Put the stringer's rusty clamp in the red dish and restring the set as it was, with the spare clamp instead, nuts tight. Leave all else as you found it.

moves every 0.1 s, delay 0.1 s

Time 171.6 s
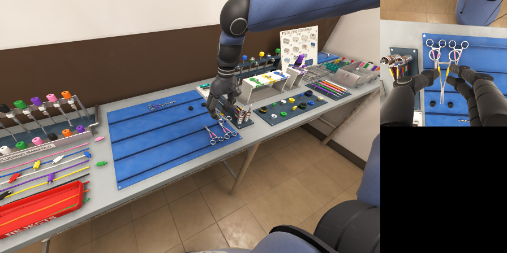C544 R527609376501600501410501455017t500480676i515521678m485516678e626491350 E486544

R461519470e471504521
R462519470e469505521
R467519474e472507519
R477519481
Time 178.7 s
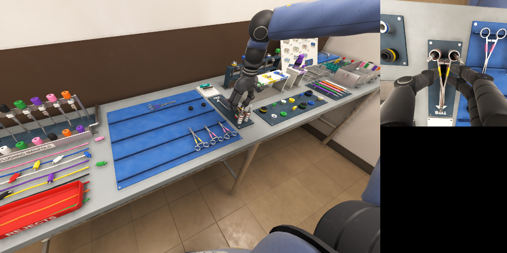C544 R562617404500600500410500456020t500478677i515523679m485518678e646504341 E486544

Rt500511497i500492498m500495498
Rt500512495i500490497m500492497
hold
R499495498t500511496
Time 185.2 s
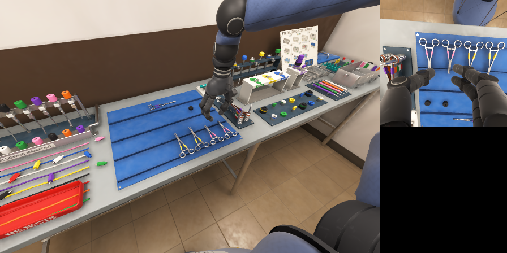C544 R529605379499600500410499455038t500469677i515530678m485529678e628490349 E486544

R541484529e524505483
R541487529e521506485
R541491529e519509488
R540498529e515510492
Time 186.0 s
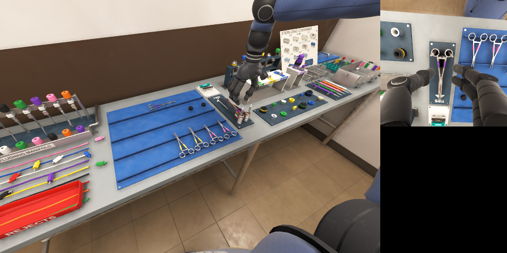C544 R561604403499600499410499456038t500469677i515530678m485529678e645497338 E486544

R500523500
R499516499
R499509498
R499503498
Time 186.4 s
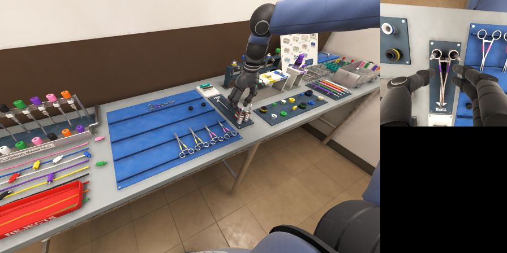C544 R562614404500600500410500455038t500469677i515530678m485529678e646502340 E486544

hold
hold
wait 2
R499498500
hold
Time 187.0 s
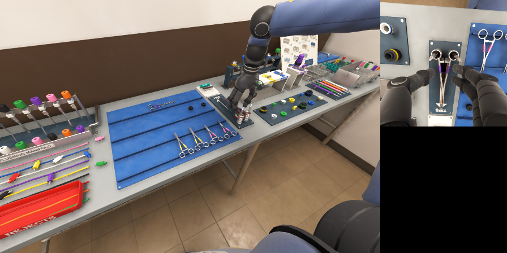C544 R562614404500600500410500455038t500469677i515530678m485529678e646503340 E486544

hold
R499498498
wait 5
R499503499
R498508499
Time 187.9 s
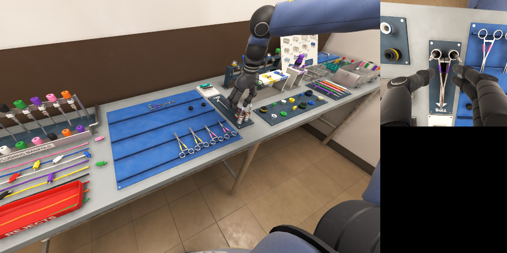C544 R562614404500600500410500455038t500469677i515530678m485529678e646503340 E486544

R499509499
R499506499
R499502498
hold
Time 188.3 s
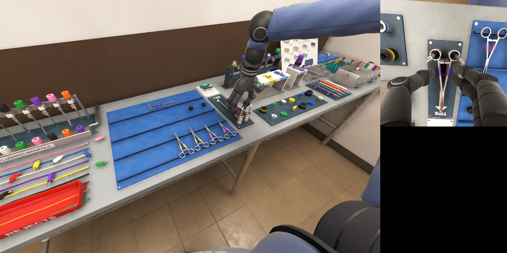C544 R562618404500600500410500455038t500469677i515530678m485529678e646504341 E486544

hold
hold
Rt500505500i500495500m500496500
Rt500506500i500494500m500495500
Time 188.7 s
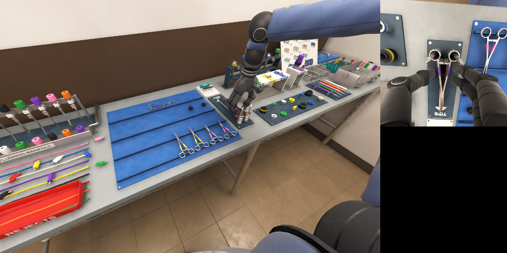C544 R562618404500600500410500455038t500469677i515530678m485529678e646504341 E486544

R499499499t500506500i500494500m500495500
Rt500506500i500494500m500495500
Rt500506500i500494500m500495500
Rt500506500i500494500m500495500
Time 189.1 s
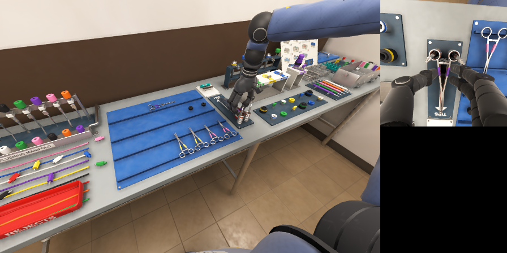C544 R562618404500600500410500456023t500477677i515522679m485522678e646505341 E486544

Rt500501499i500499499m500495500
Rm500495500
Rt500503499i500496499m500499500
Rt500508498i500494498m500499499
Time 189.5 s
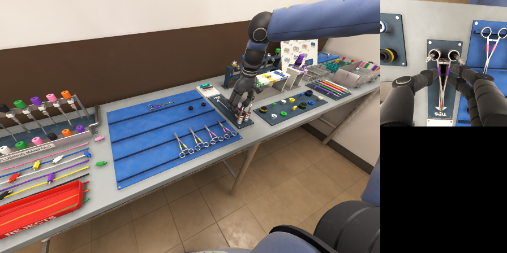C544 R562618404500600500410500456021t500477677i515522678m485518678e646505341 E486544

Rt500512497i500491498m500496498
Rt500513496i500489497m500493497
R500497499
R500492499t500511496
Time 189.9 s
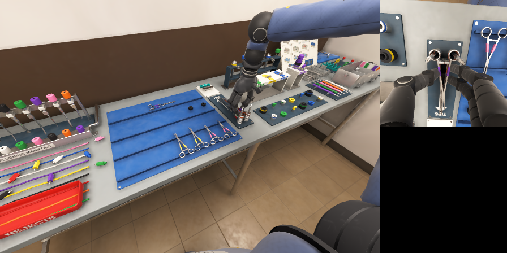C544 R562618404500600500410500455018t500480677i515522679m485519678e646505341 E486544

R499485499e498493498
R499476498
R499468498
R499465499
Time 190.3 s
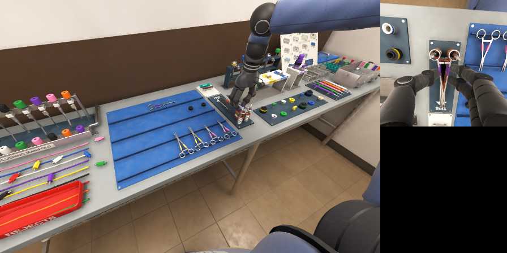C544 R562609404500600501410500456018t500480677i515522679m485519678e646500339 E486544

R497465499e496486496
R488471499e489484501
R477479500
R464492501
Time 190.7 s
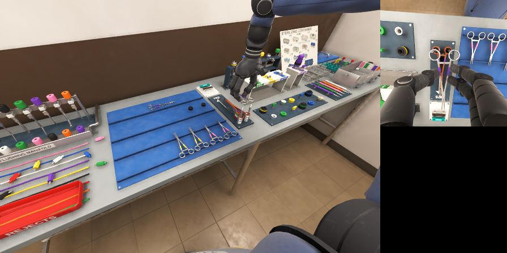C544 R558598404500600500410500455018t500480677i515522679m485519678e644495338 E486544

R454503502
R450510502e464495526
R450513501e463496525
R451515500e464501525
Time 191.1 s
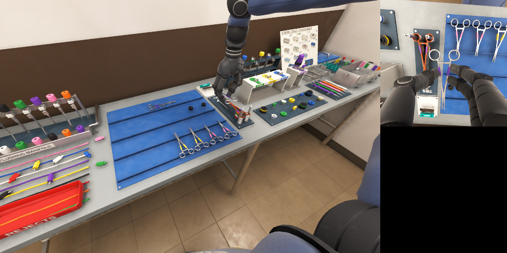C545 R536601405501600500410501456018t500480677i515522679m485519678e626490350 E486544

R451516500e465505525
R452517501e464507525
R452517501e462507524
R451517501e461509523
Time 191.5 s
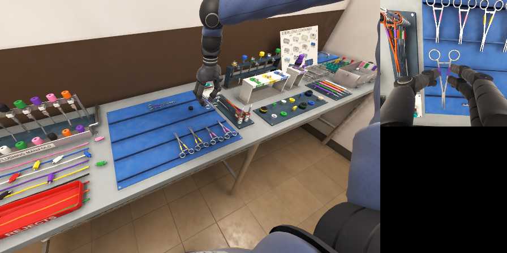C545 R517608406501600500410501456018t500480677i515522679m485519678e612491358 E486544

R451516501e461510521
R453516501e461511520
R457517500e463512518
R467517501
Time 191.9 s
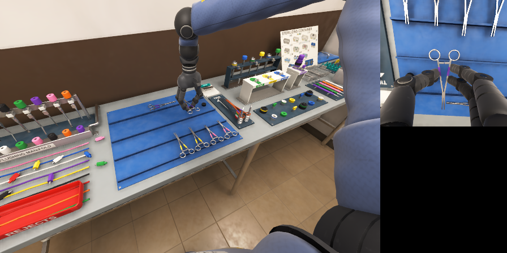C545 R496616406501600500410501456018t500480677i515522679m485519678e594494367 E486544

R478518500
R489517499
R495517499
R498512499
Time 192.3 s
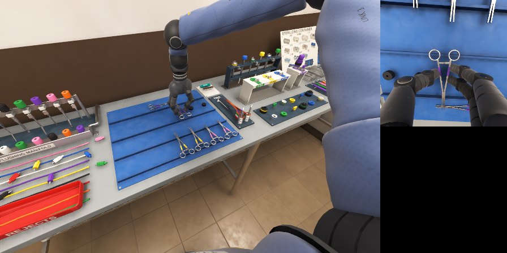C545 R488626407500600500410500456018t500480677i515522679m485519678e584500373 E486544

R499507498
R499502499
hold
hold
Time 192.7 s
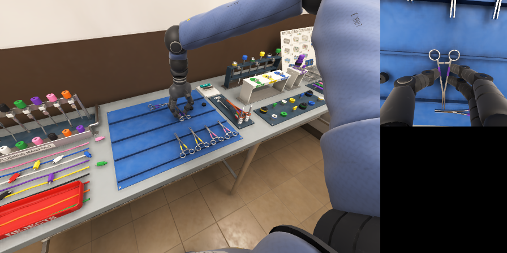C545 R488628407500600500410500456018t500480677i515522679m485519678e583501374 E486544

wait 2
R500499498
hold
R500499499
hold
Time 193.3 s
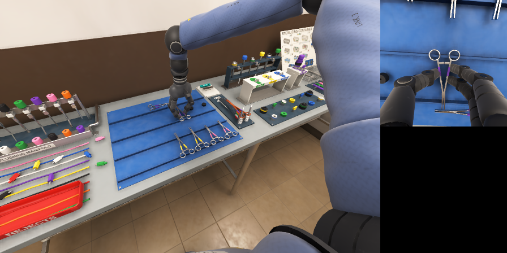C545 R488628406500600500410500456018t500480677i515522679m485519678e584501374 E486544

hold
Rt500508497i500491497m500494498
Rt500503499i500497499m500498499
Rt500499500i500501500m500501500
Rt500498500i500502500m500502500
Rt500497500i500503500m500503500
Rt500496500i500504500m500504500
Rt500491499i500507499m500508500
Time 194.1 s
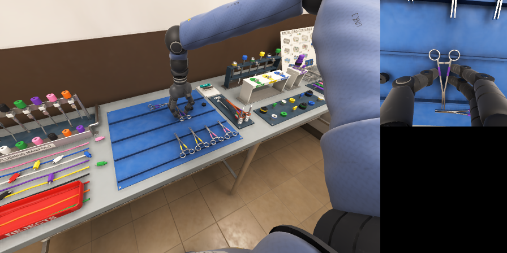C545 R488628407500600500410500456024t500477677i515525679m485522678e584501374 E486544

Ri500505499
Rm500505500
Rt500499500
R499498499
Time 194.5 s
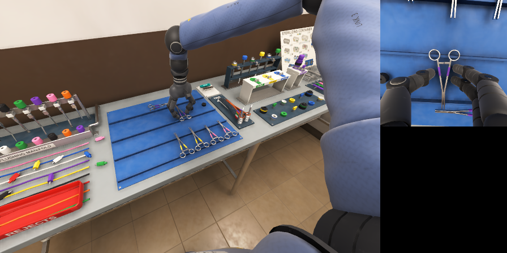C545 R488628407500600500410500456039t500469676i515530678m485529678e584501374 E486544

R499492499
R502485498i500499500e501491496
R512475498
R523468497
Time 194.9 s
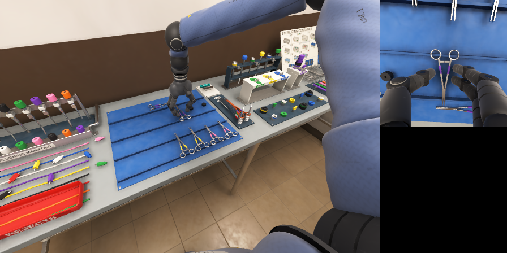C545 R489624406500600500410500455038t500469676i515530678m485529678e584499372 E486544

R536471497
R546477497e540492482
R550480497e542493480
R549480496e541495479
